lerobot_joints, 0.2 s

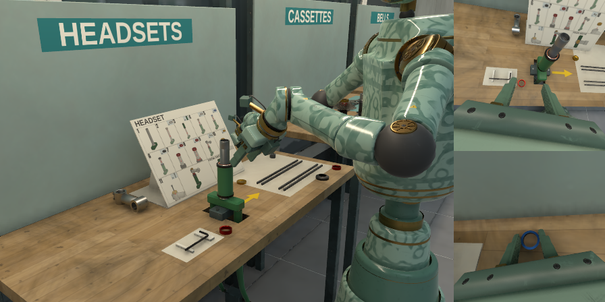R joints 39 35 -32 50 37 -36 -143, 634 -484 817, 69 -20 -70, -29 -96 -1, 37. L joints 44 64 -48 128 76 -69 -141, 462 214 1024, 52 -39 -76, -61 -79 -1, 52. Torso joints 381. Base. Camera 355 1162 1349, 15 -94 -30, -99 -15 -1
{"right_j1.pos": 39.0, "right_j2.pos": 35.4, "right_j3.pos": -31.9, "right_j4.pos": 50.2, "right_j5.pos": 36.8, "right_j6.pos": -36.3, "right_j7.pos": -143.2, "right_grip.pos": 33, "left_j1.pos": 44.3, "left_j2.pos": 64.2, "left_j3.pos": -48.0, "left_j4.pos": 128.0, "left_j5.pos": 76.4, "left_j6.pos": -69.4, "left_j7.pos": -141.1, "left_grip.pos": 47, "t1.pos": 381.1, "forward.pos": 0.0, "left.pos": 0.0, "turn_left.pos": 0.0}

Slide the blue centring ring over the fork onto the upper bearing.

{"right_j1.pos": 38.6, "right_j2.pos": 35.6, "right_j3.pos": -30.8, "right_j4.pos": 51.4, "right_j5.pos": 36.7, "right_j6.pos": -37.5, "right_j7.pos": -143.2, "right_grip.pos": 0, "left_j1.pos": 44.3, "left_j2.pos": 64.2, "left_j3.pos": -48.0, "left_j4.pos": 128.0, "left_j5.pos": 76.5, "left_j6.pos": -69.4, "left_j7.pos": -141.1, "left_grip.pos": 47, "t1.pos": 380.9, "forward.pos": 0.1, "left.pos": 0.0, "turn_left.pos": 0.0}
